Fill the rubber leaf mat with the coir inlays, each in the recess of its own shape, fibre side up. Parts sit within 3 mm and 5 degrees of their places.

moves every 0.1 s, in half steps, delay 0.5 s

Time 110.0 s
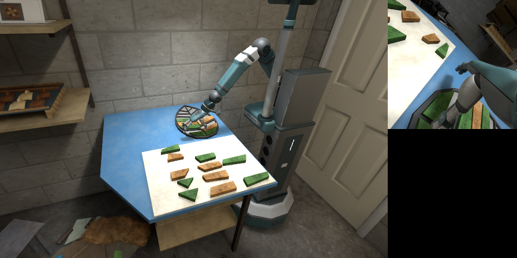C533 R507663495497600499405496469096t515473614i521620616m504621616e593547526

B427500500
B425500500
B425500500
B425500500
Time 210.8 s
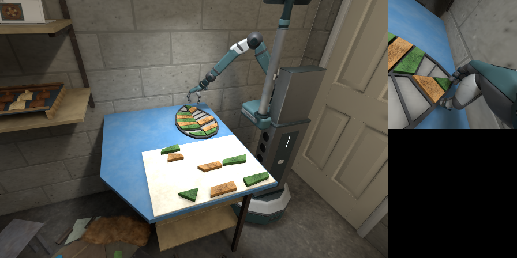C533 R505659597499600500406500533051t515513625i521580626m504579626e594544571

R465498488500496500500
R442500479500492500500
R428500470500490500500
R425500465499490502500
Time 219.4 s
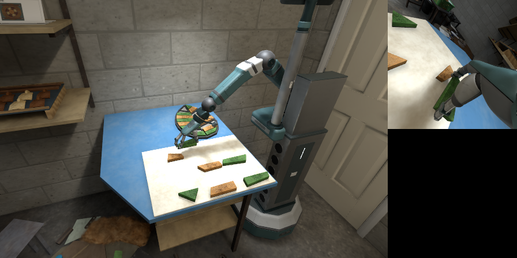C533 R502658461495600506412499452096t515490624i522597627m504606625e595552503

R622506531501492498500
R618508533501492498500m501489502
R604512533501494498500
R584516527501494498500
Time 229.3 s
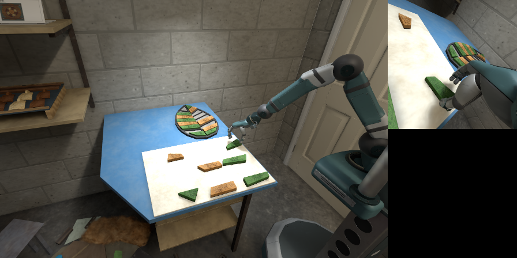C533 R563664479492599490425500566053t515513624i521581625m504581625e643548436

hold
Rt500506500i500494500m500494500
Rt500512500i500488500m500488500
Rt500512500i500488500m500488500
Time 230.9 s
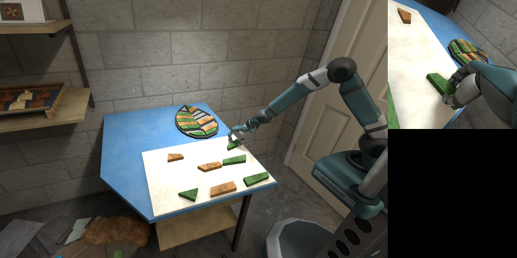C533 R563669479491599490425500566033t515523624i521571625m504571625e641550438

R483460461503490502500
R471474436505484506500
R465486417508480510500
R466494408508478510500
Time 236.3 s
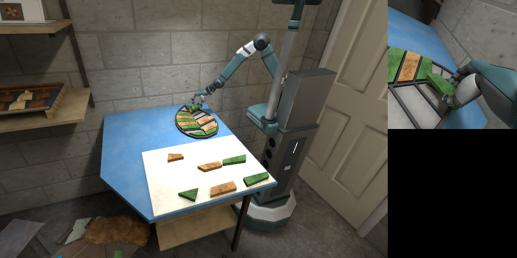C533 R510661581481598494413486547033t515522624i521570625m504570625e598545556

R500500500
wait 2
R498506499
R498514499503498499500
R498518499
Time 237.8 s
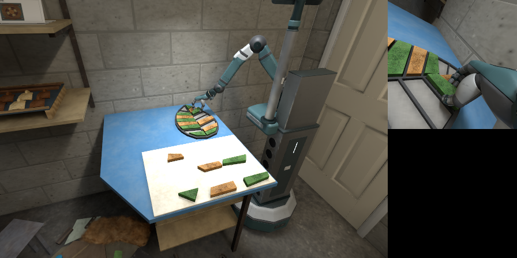C533 R510668579481598494412486546033t515522624i521570625m504570624e594548557

hold
hold
Rm500501500
R500498500i500501500
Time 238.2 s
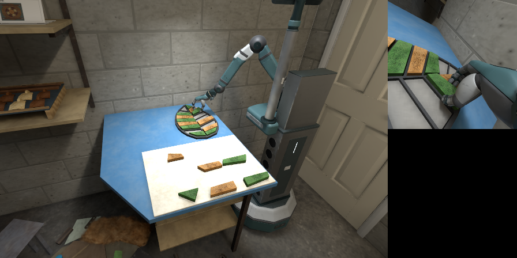C533 R510668579481598494412486546036t515521624i521572626m504572625e594548557

R500484500m500501500
R500470500
R500464500
R500470500
R500482500
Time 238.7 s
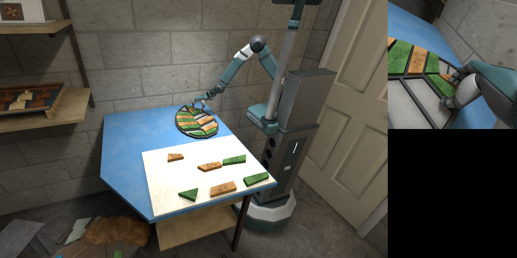C533 R511668579481598494412486546042t515518624i521575626m504575625e594548557

hold
hold
R500500500
hold
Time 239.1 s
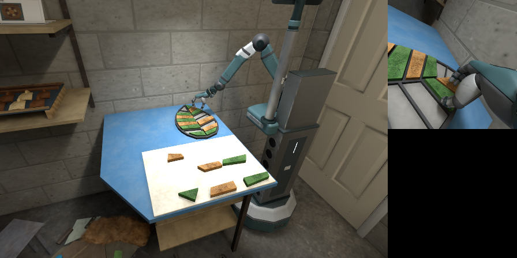C533 R510661579481598494412486546043t515518624i521576626m504576625e598544556

B496500500
B489500500
B480500500
B472500500
B465500500
B458500500
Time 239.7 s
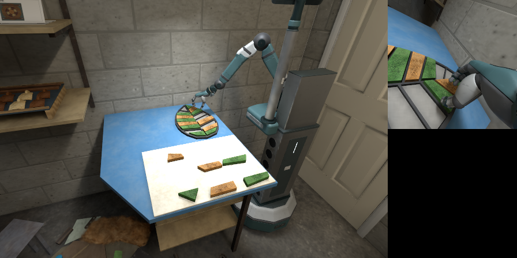C533 R511661579481598494412486546043t515518624i521576626m504576625e599544555

B451500501
B445500501
B440500500
B435500500
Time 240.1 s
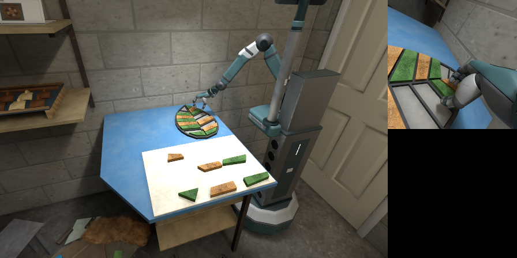C533 R513661571481598494412486546043t515518624i521576626m504576625e602544545

B432500500
B429500501
B427500501
B426500500
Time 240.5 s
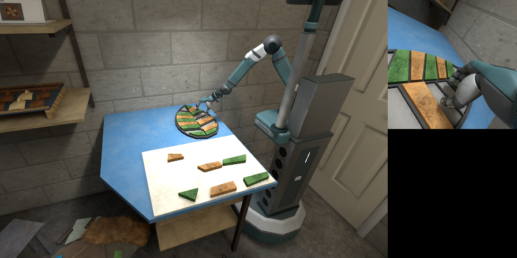C533 R520661550481598494412486545043t515518624i521576626m504576625e609544524

B426500500
B427500500
B428500501
B431500501
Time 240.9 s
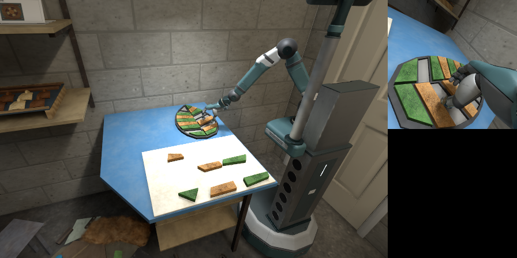C533 R529661523481598494412486545043t515518624i521576626m504576625e619544496

B435500501
B439500500
B444500500
B450500500
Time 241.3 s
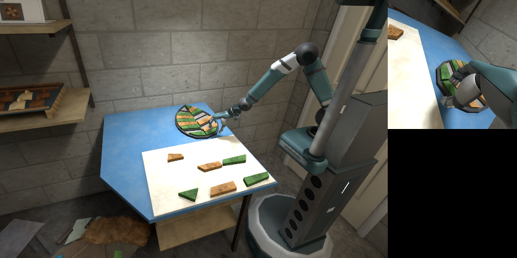C533 R539661493481598494412486545043t515518624i521576626m504576625e629544467

B457500500
B464500500
B471500500
B479500500
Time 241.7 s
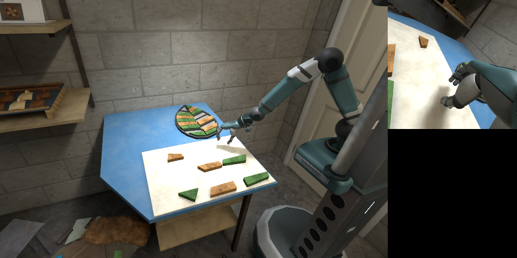C533 R548661468481598494412486545043t515518624i521576626m504576625e637544442

B487500500
hold
hold
hold
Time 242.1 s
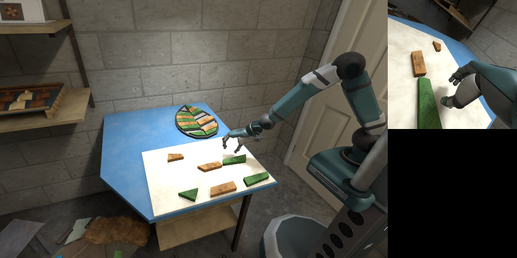C533 R553660451481598494412486545043t515518624i521576626m504576625e642544427

hold
hold
hold
R499500497t500499500i500501500m500501500
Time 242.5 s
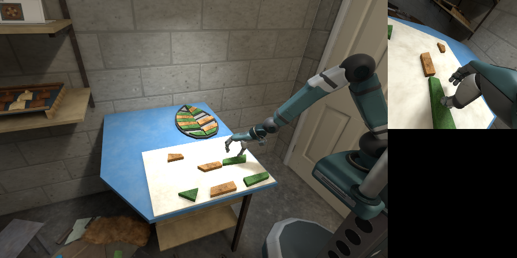C533 R555660447481598494412486545043t515518624i521576626m504576625e643544424

R488502482502492497500t500487500i500513500m500513500
R477504462505484493500t500475500i500524500m500522501
R463506438507476493500t501470497i500532495m500532498
R458506417508470491500t501472492i500532488m500531491
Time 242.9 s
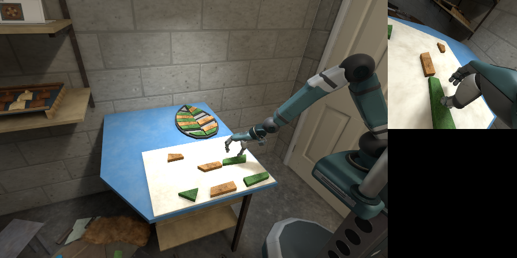C533 R555661447481598494412486545043t515518624i521576626m504576625e643544424

R455506403510466490500t499477489
R457508397510464490500t500485491i500512492m500513492
R460506392511464491500t498493495i500504497
R464506390511464491500t500497498
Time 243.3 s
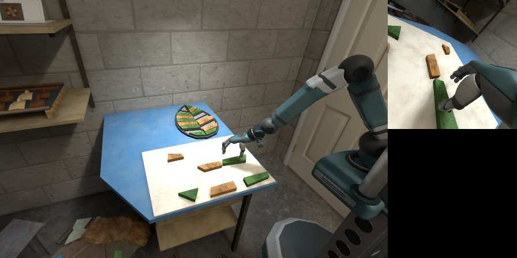C533 R550661440485599495407488536089t515495625i521600625m504599626e640545421

R470506392511464491500
R478506399510468492500
R485504419506476495500
R494502442505484496500
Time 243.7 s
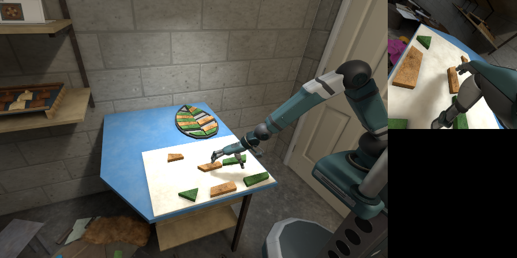C533 R542663420493600500401493510096t515473614i521621614m504621616e635549414

R497500469503490499500
hold
hold
R501500498
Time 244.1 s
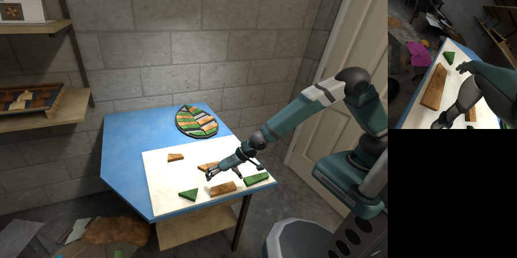C533 R537664400498600507401499487096t515471614i521622614m504622615e631552407

hold
hold
R500506500
R500516500
R498524499
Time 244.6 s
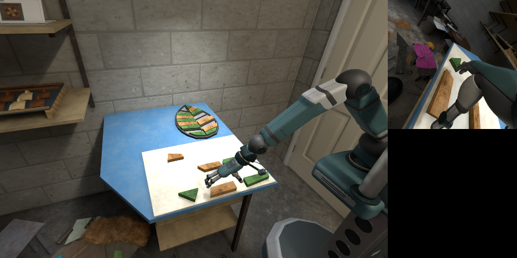C533 R537664397498600508401500483096t515471614i521622614m504622615e630552405

R501526498
R501522498498500499500
R501518498
hold
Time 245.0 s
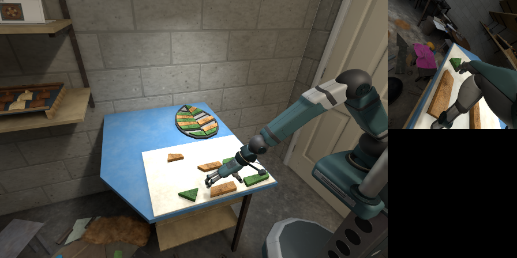C533 R537665396498600508401500483096t515471614i521622614m504622615e630553405

R500502500500500500500
Rt500504502i500495504m500494504
Rt500512507i500488508m500488508
Ri500488508m500488508
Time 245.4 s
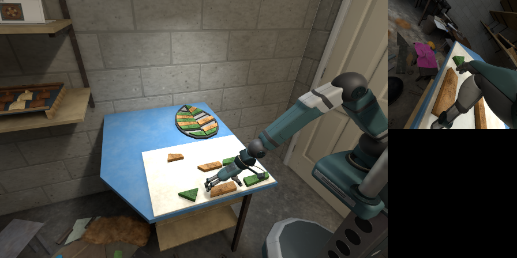C533 R537670396499600508401500483096t515471614i521622614m504622615e627555405

Ri500487507m500488506
Rt501499500i500497501m500501499
R502502501t501497497i500495501m500503498
Rt500502499i500494501m500502498
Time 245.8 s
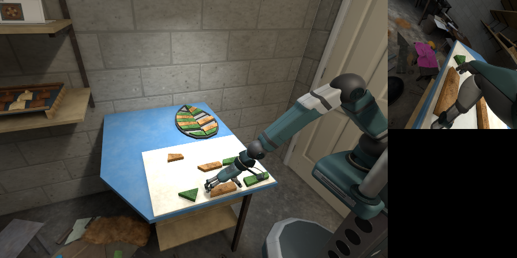C533 R537671396499600508401500483096t515473615i521619616m504619617e627556405

Rt499505501i500494502m500498500
Rt499507503i500494503m500496502
Rt500507502i500493503
Rt500507503i500491504m500497502
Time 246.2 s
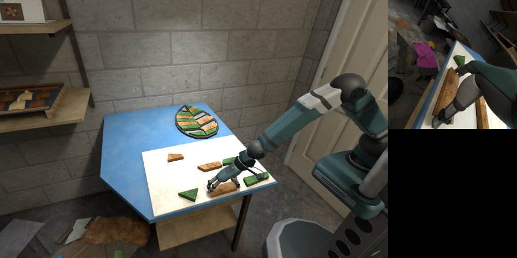C533 R536671396499600508401500483096t515478618i521613620m504610623e627556405

Rt500506502i500490504
hold
R500498500
R500480500
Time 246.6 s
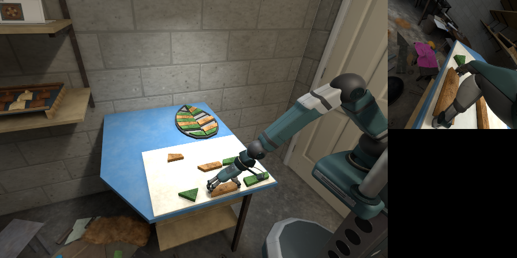C533 R537671396499600508401500483096t515480618i521613621m504609623e627555405

R502460497
R514454480500496500500
R530460460500492500500
R551476438500486500500
R568488423500482500500
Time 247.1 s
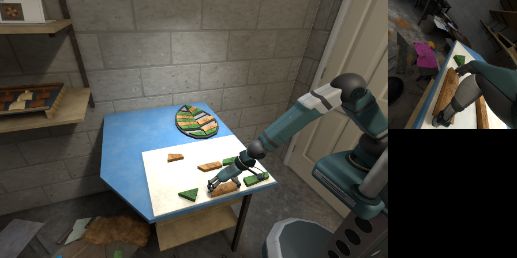C533 R537670396499600508401500483096t515481619i521613621m504608624e628555405

R579498418501480498500
R582500421500480500500
R587500424500480500500
R589498428500480500500
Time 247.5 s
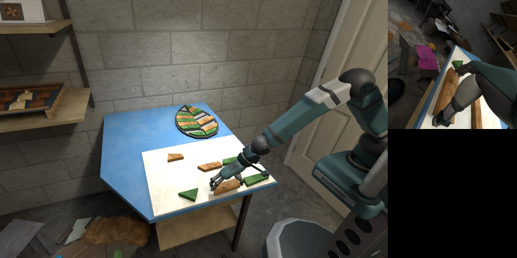C533 R541662391498600508402500479096t515481619i521613621m504608624e635549402

R596500432500480500500
R597500438500480500500
R598502446501480498500
R592502455501482498500
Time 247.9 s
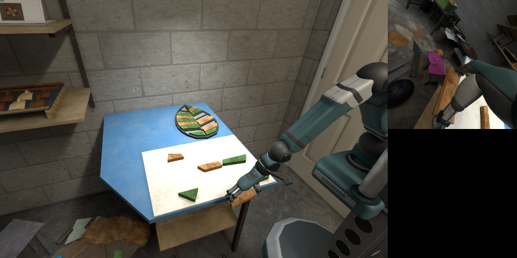C533 R557661375497600508406500466096t515481619i521613621m504608624e644543397

R573502465500486500500
R553500476500490500500
R529500486
hold
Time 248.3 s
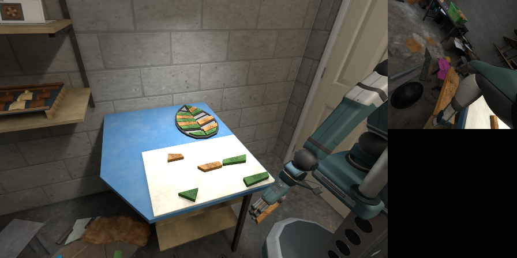C533 R576661362495600508412499452096t515481619i521613621m504608624e654538394

R502500497501500498500
hold
R501500498500500500500
hold
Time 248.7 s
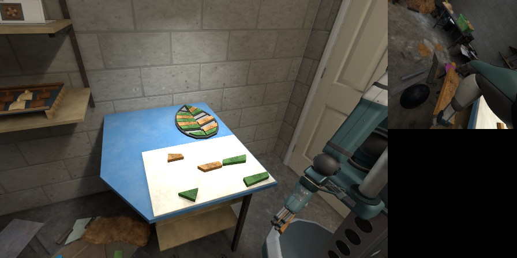C533 R590661356494600507417499444096t515481619i521613621m504608624e659536394

R500500500
hold
B505500500
B512500500
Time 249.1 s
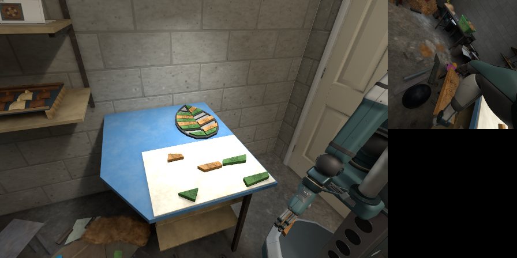C533 R591662356495600507417500444096t515481619i521613621m504608624e659536394

B522500500
B531500500
B540500500
Ri499491503m501498500 B547500500
B554500500
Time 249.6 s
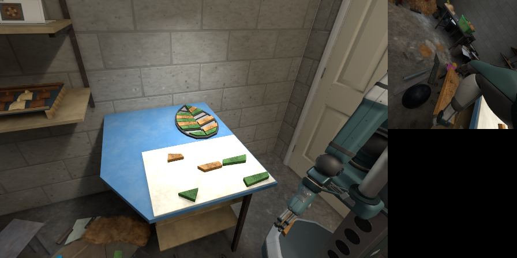C533 R590662357495600508417500444096t515481619i521613621m504608624e658536396

B560500500
B565500500
B569500500
B571500500
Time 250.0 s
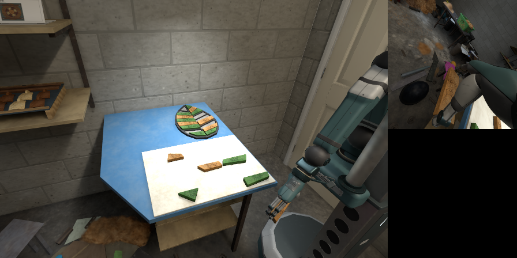C533 R585662372495600508417500444096t515481619i521613621m504608624e653536411

B572500500
B573500500
B572500500
B569500500
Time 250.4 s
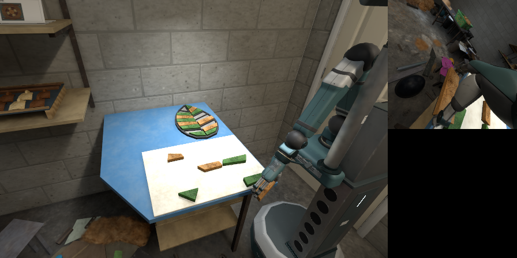C533 R576662398495600507417500444096t515481619i521613621m504608624e645536436

B565500500
B561500500
B555500500
B549500500
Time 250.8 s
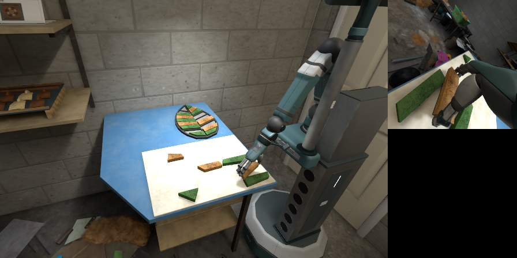C533 R567662426495600507417500444096t515481619i521613621m504608624e635536465

B541500500
B532500500
B523500500
B515500500
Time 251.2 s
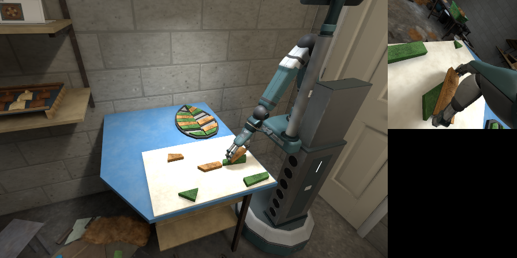C533 R558662451495600507417500444096t515481619i521613621m504608624e627536489

hold
hold
hold
hold
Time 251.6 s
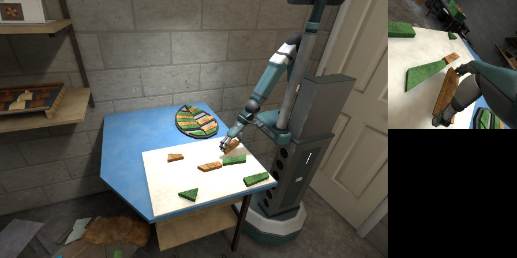C533 R554662465495600507417500444096t515481619i521613621m504608624e622536503

hold
hold
hold
R502508497
